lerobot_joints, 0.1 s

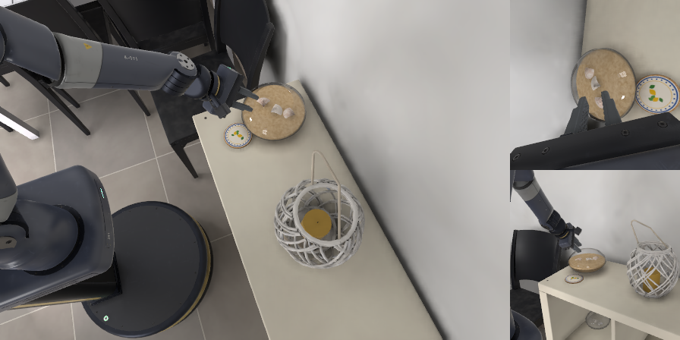R joints -22 45 90 -72 18 -27, 628 158 144, 67 -5 -74, -69 -43 -59, 24. Torso joints 505. Camera 511 -269 765, 9 36 -93, 93 -36 -5
{"j1.pos": -21.9, "j2.pos": 44.8, "j3.pos": 90.4, "j4.pos": -72.4, "j5.pos": 18.1, "j6.pos": -27.0, "grip.pos": 22, "t1.pos": 504.8}

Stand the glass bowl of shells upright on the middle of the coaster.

{"j1.pos": -21.5, "j2.pos": 47.3, "j3.pos": 85.3, "j4.pos": -65.0, "j5.pos": 19.7, "j6.pos": -25.7, "grip.pos": 22, "t1.pos": 504.7}
